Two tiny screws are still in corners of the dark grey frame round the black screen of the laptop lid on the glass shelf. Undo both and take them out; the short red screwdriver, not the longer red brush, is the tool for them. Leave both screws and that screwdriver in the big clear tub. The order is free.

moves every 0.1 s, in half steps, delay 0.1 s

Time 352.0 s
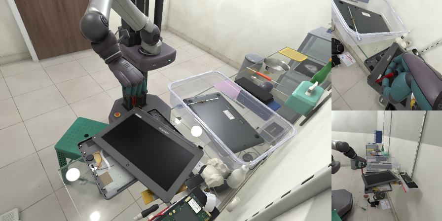C545 R485601368504600495591494459000t519535606i519555608m507545563r489544556l478542551e442544466

R501502502500454500500
R501502502501454502500
R501502502501454502500
R502502503501454502500
R502502503500454500500
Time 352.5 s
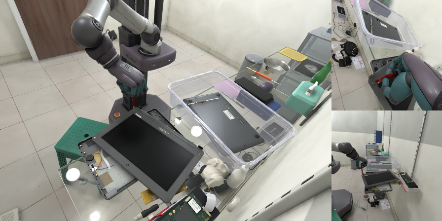C545 R485601368505600497599494490000t518535606i519555608m507545563r489544556l478542551e442552457

R501502504500454500500
R502502503500454500500
R501502502501456502500
R501502502501468502500
hold
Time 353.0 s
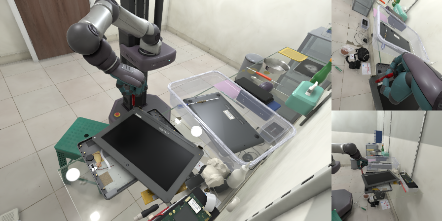C545 R485601369506600499598494521000t518535606i519555608m507545563r489544556l478542551e447560448

hold
hold
hold
R501498502
R501496502
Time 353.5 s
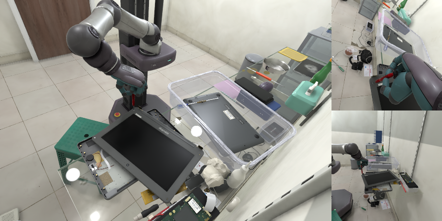C545 R485601369506600499596494526000t518535606i519555608m507545563r489544556l478542551e449562445

R501494502
R501492502498506501500
R500492500500530503500
R500492500501560504500
R497494500501584504500e455436583
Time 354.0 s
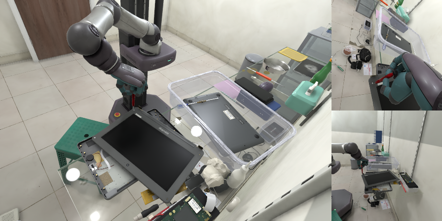C545 R485601368505600499598495519000t518535607i519555608m507545563r489544556l478542551e449560446

R498496501501596502500
R497498502500600500500
R500498503499600498500
R497498502497600500500
R497498502497600500500
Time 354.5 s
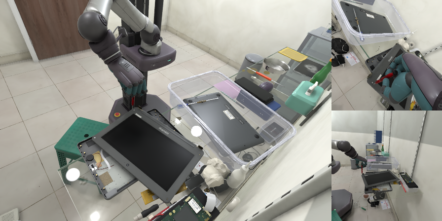C545 R485600368502600498589497455000t518535607i519555608m507545563r489544556l478542551e443546463

R497498502497600500500
R498498504497600500500
R500498503497598500500
R498498504498598501500
R498496504499598498500
